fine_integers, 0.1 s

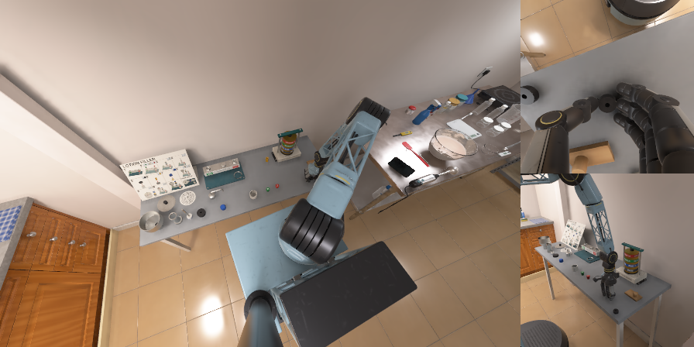R 478 -466 25, 0 0 -100, 44 90 0, 30, tips 0 -27 176, 30 23 178, 0 26 178, -30 23 178. Camera 3 176 1201, 48 -20 -85, -39 -92 0
47796,-46645,2510,7104,30580,-65,2981,0,-2742,17571,3034,2344,17774,0,2569,17820,-3034,2343,17780

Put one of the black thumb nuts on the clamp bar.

47810,-46654,2466,7103,30574,-75,2846,0,-2604,17518,3034,2093,17787,0,2297,17815,-3034,2093,17793
